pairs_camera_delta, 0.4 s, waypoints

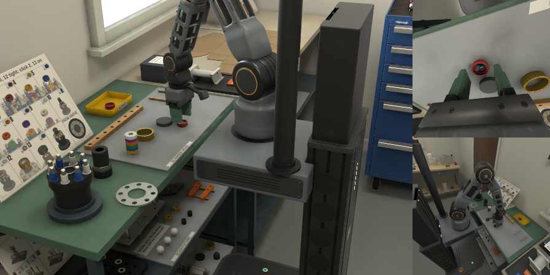R -83 -75 1748, 3 89 46, -47 42 -78, 48. Base. Camera 1626, -3 -88 -47

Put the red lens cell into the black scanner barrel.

position x=+3 y=+16 z=+10 rotation rx=+0.1 ry=-0.1 rz=-0.1 | base forward=+0 left=+0 turn_left=+0.0
